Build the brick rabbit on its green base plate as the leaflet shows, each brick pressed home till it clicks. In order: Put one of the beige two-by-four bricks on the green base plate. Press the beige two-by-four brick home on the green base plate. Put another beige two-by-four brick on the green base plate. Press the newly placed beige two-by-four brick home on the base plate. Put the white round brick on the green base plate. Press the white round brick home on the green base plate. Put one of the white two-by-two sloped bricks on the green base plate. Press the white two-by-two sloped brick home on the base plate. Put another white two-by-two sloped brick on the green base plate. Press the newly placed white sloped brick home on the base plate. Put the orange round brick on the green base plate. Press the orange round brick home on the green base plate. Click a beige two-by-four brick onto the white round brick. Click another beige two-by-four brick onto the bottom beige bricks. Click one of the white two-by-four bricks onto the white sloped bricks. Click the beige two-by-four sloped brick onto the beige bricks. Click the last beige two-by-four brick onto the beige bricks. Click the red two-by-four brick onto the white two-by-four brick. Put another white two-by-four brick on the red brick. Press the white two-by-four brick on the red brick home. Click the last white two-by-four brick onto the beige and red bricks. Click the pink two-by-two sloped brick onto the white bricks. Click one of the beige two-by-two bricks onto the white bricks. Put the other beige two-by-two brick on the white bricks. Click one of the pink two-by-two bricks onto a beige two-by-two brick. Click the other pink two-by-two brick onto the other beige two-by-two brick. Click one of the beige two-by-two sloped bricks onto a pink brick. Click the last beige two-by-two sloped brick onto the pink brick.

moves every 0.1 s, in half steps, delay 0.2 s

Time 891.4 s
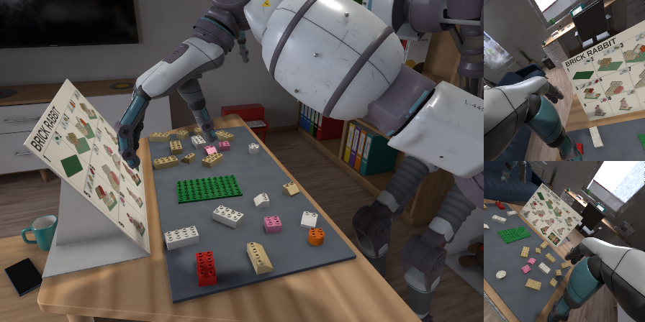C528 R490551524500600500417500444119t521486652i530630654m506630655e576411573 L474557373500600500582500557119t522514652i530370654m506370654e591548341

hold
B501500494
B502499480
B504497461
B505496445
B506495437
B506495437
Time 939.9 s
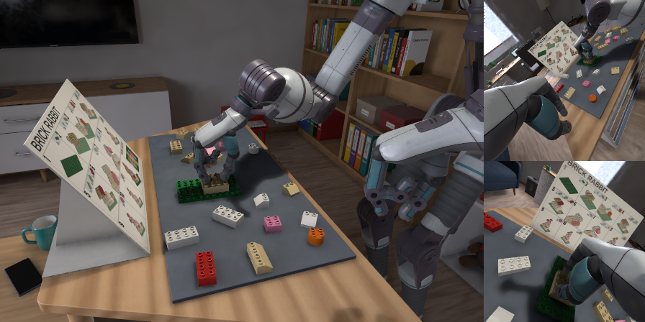C528 R485602425499600500403499477003t522541651i524574653m509554590e566587525 L561573351500600500598500478003t521459653i524425655m508446593e688483307

R500532500502500492500t499491503i498511503
R502532497t499489503i498514503
R504532497503500499500t499487503i498516504
R504532500501500507500t499485503i497519504
R507530504499498513500t499483503i497521504
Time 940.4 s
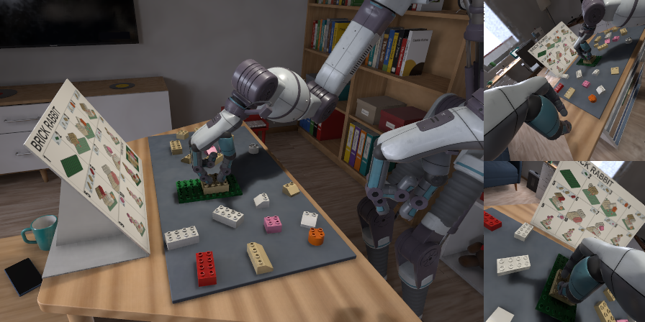C528 R485603425504600500403504478001t522542651i525572652m509554593e566587524 L562572351500600500598500478003t521459653i524425655m508446593e688483307

R509530505497498521500t498481503i496524504
R509530505496500523500t498479504i496525504
R507530499498500515500t497476504i496526504
R503528495t497472504i496526503
R498514495504500497500t497467505i496528503e493496501
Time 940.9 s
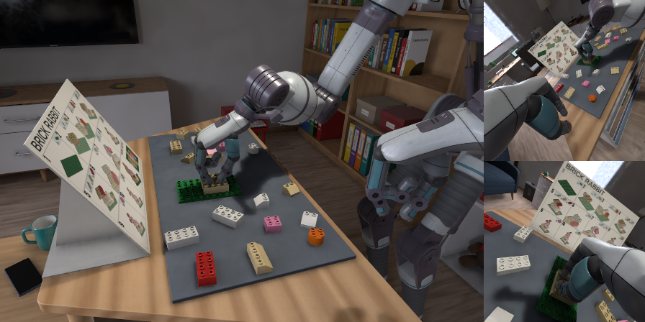C528 R486603425491600497403490478000t523544651i524575653m509554593e570589528 L562573351500600500598500478003t521459653i524425655m508446593e688483307

R497496496504500493500t497466505
R497482498503498490500t497460503i496533502
R498476499503498490500t499476499i500500499
R500476500t500490499i502486499
R500486500501500498500t501514500i502483499
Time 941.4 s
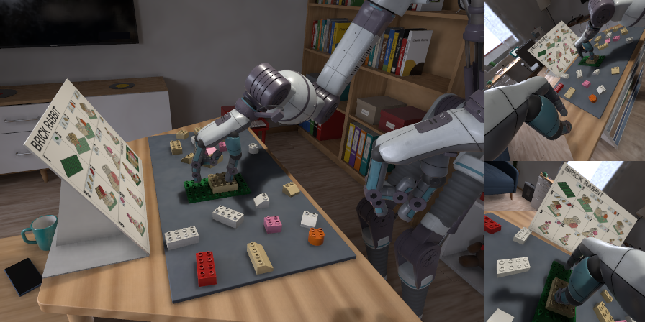C528 R486601424494600498403493477048t520512655i520606656m509554593e567588527 L561573351500600500598500478003t521459653i524425655m508446593e688483307

Rt501520500
Rt501518499
Ri500498500
hold
R504498509500498500500t500499500i500501500
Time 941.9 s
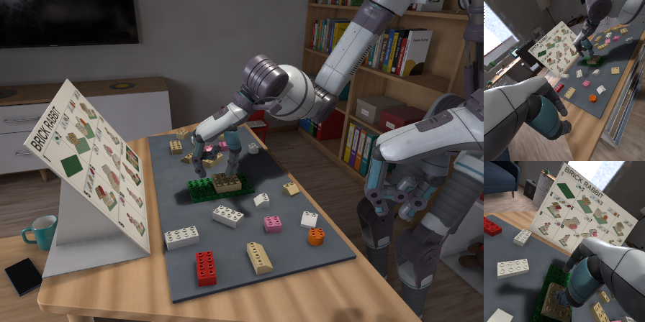C528 R486599424495600499403495477027t521525654i522589655m509554593e567587526 L561573351500600500598500478003t521459653i524425655m508446593e688483307

R509492521500492500500
R515484538500486500500
R522476556501480498500
R529472571499474497500
R535472586499468497500e503482614
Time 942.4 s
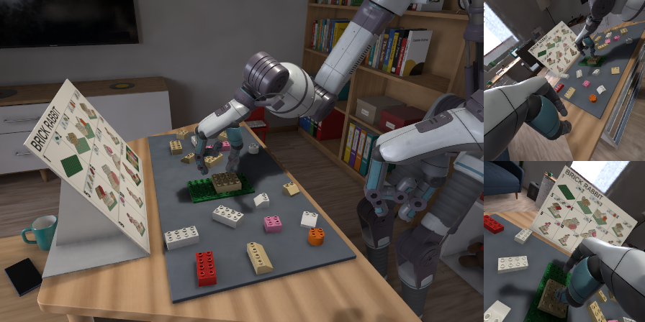C528 R487597428495600499404495472025t521526653i522589655m509554593e567587531 L561573351500600500598500478003t521459653i524425655m508446593e688483307

R540478598501464498500e509474633
R540482605501462498500e515464641
R542492606499462497500e526456647
R542504606499462497500
R543516604499462497500
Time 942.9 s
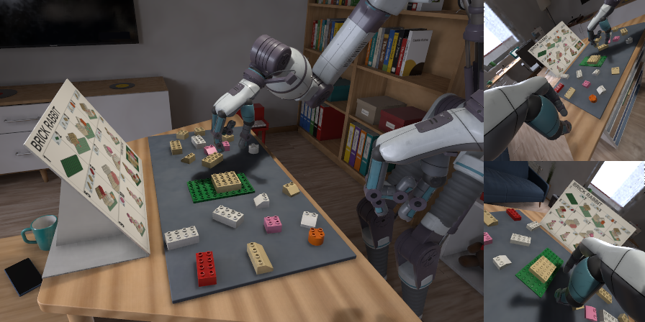C528 R496591450495600498415495447025t521526653i522589655m509554593e569582559 L561573351500600500598500478003t521459653i524425655m508446593e688483307

R540524600499462497500
R536530591499466497500
R531534577501472498500
R523532558501480498500
R516530541499486497500
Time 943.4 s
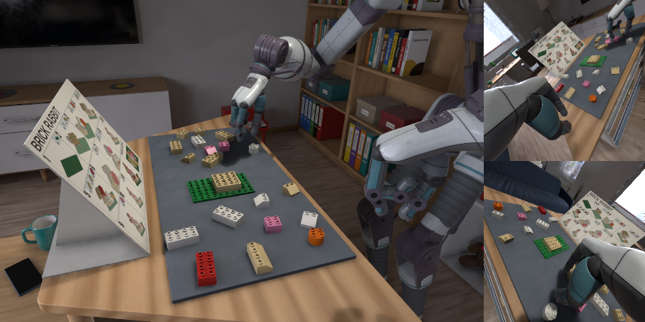C528 R508595476497600497438496422025t521526653i522589655m509554593e580563599 L561573351500600500598500478003t521459653i524425655m508446593e688483307

R510522524499490497500
hold
hold
hold
R504514500500498500500
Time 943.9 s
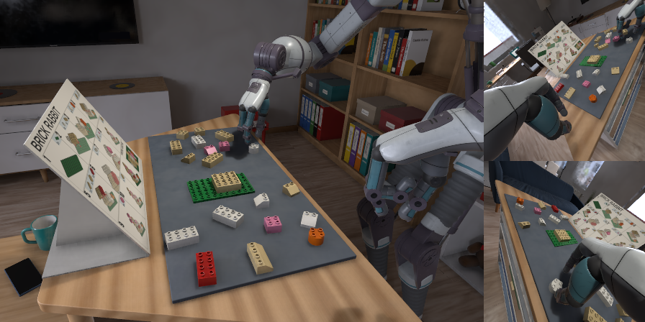C528 R511601484498600497446496416025t521526653i522589655m509554593e583557606 L561573351500600500598500478003t521459653i524425655m508446593e688483307

R506526501500496500500
R506538501
R503538499
R501530498
R500518500
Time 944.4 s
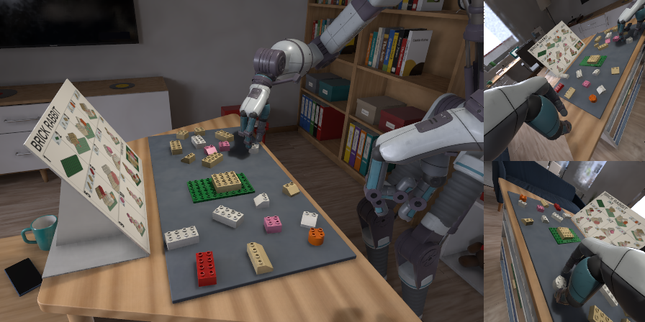C528 R512607484498600497448496415025t521526653i522589655m509554593e584559606 L561573351500600500598500478003t521459653i524425655m508446593e688483307

R500508500
hold
R500500500
Rt500502500i500497500
Rt500506500i500494500
Ri500494500
